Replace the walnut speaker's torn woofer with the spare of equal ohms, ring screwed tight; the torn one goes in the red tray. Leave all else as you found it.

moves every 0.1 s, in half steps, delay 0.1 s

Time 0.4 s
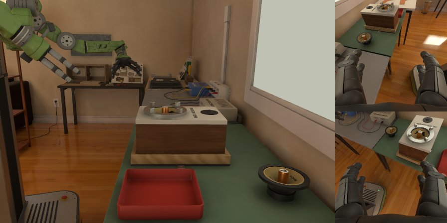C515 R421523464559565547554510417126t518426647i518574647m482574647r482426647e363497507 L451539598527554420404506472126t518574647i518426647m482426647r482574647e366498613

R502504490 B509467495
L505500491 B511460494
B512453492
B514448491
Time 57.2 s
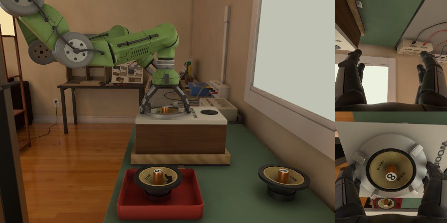C515 R504558470500600500600500505126t518419642i518581642m482582642r482419642e439506429 L501537532570569515479500598126t519574647i518426647m482426647r482574647e384510507

hold
Rt500510504i500483506m500486505r500518507
Rt500503501i500495502m500495502r500506502
Rt500499500i500501500m500501500r500499500
Rt500499499i500501499m500501499r500499499
R497500499500506500500t500499499i500501499m500501499r500499499
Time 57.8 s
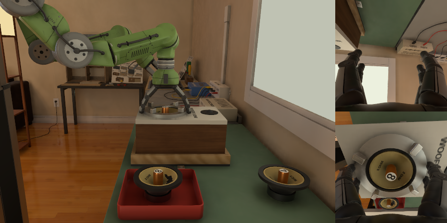C515 R504558470500600500600500502126t518416641i518583642m482583641r482416641e439506429 L502537532570569515479500598126t519574647i518426647m482426647r482574647e384510507

Rt500498498i500502498m500502498r500499498
Rt500495496i500506495m500506496r500495496
Rt500495497i500506495r500494496
Ri500504497m500503498r500496497
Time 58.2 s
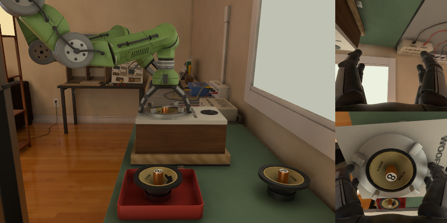C515 R504558470500600500600500499126t518412637i518588637m482588638r482412637e439506429 L502537532570569515479500598126t519574647i518426647m482426647r482574647e384510507

Rm500501499r500499499
R499496498
R499480498500496500500m500501500
R499460498500494500500
R499444498500492500500
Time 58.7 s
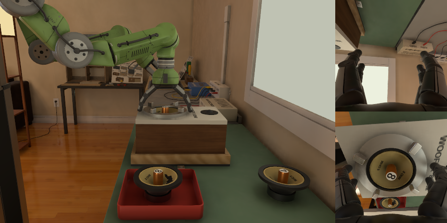C515 R504557469500600500600500500126t518411637i518589636m482589637r482411636e439506429 L502537532570569515479500598126t519574647i518426647m482426647r482574647e384510507

R500440496501490497500
R503442482501490490500
R507450465501490483500
R512460451503490477500
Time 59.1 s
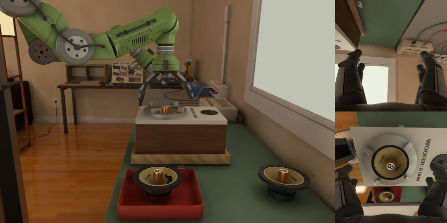C515 R505545468504600501600496507126t518411637i518589636m482590637r482411636e439504429 L502537532570569515479500598126t519574647i518426647m482426647r482574647e384510507

R515468440503492470500
R518474433504494467500
R518478433503494466500t500497497i500504498m500503497r500496498
R519482435503494466500t500491492i500510494m500510493r500490494
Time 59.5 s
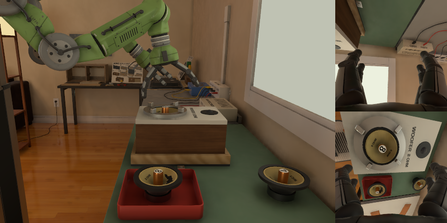C515 R509538456524597505596476513126t518411637i518589636m482590637r482411636e431507422 L502537532570569515479500598126t519574647i518426647m482426647r482574647e384510507

R518486436503496466500t500489491i500512492m500512492r500487492
R516486434502496464500i500509494r500491494
R516484434500496465500
R516486441502496468500i500503498
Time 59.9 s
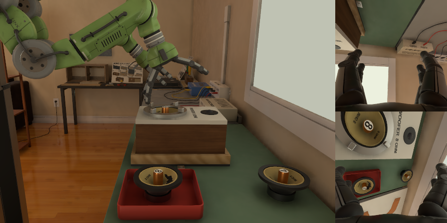C515 R515534441550586509585450516126t518400627i518600630m482600630r482399630e416512413 L502537532570569515479500598126t519574647i518426647m482426647r482574647e384510507

R514488450501496471500
R510490459500498477500
R507492473500500484500
R502496487
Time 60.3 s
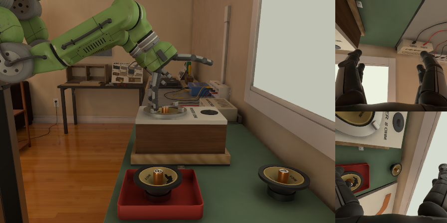C515 R518531432563577511575436517126t518399627i518602629m482601630r482399630e409513411 L502537532570569515479500598126t519574647i518426647m482426647r482574647e384510507

R500498496501500497500
hold
R497500499
hold
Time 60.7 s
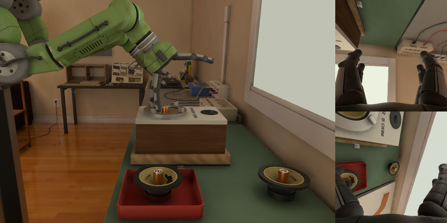C515 R519531430566574511573433517126t518399627i518602629m482601630r482399630e407513411 L502537532570569515479500598126t519574647i518426647m482426647r482574647e384510507

hold
hold
hold
hold
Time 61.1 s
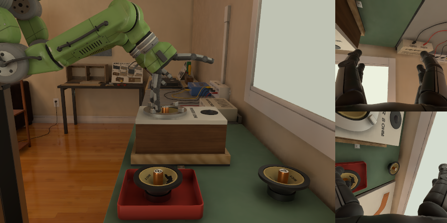C515 R519531430566574511573433517126t518399627i518602629m482601630r482399630e407513411 L502537532570569515479500598126t519574647i518426647m482426647r482574647e384510507

hold
hold
hold
hold
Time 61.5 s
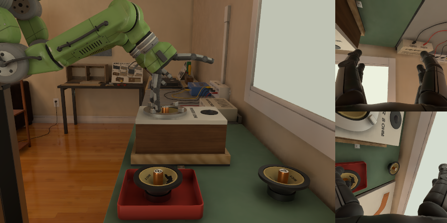C515 R519531430566574511573433517126t518399627i518602629m482601630r482399630e407513411 L502537532570569515479500598126t519574647i518426647m482426647r482574647e384510507

done
